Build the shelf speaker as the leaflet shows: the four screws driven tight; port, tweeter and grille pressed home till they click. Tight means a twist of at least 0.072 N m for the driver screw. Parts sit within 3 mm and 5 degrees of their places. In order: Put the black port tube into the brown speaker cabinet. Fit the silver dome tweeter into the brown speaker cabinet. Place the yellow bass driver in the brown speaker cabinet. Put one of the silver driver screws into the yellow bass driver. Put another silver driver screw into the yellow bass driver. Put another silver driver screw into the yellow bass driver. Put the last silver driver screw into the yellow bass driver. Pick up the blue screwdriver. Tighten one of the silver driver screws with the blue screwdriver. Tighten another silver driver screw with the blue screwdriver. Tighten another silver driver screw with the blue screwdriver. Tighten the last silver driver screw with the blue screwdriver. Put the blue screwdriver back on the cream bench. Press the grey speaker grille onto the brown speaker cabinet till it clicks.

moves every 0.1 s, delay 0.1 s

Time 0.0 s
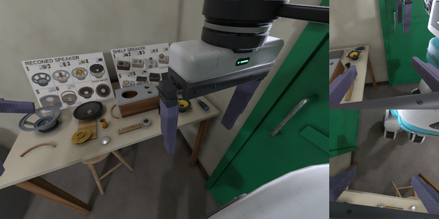C542 R518557288500600500409500459128e592482285 L437548284585540535539497408128e378575208 E476542

hold
B500500504
B500500514
B500500527
B500500539
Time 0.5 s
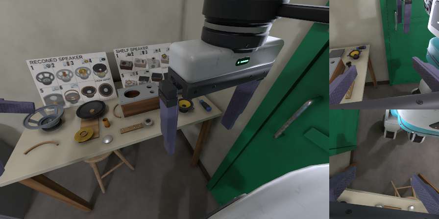C542 R518557288500600500409500459128e593482284 L437548284585540535539497408128e378575209 E476542

R499500500 L499500499 B500500550
B500500560
B500500567
B500500571
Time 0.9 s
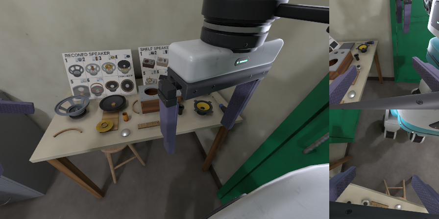C542 R517557288500600500409500459128e594482282 L437548283585540535539497408128e378575211 E476542

B500500573
L500500500 B500500573
B500500569
B500500563
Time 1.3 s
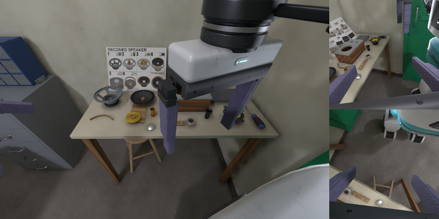C542 R517557288500600500409500459128e594482282 L437548283585540535539497408128e378575211 E476542

B500500556
B500500546
B500500534
B500500521
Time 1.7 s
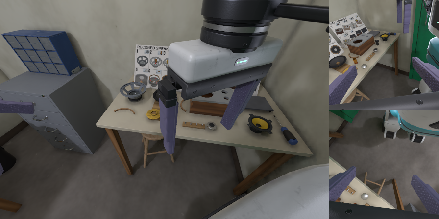C542 R517557288500600500409500459128e593482284 L437548283585539535539497408128e378575209 E476542

L501500501 B500500509
R501500500
hold
hold
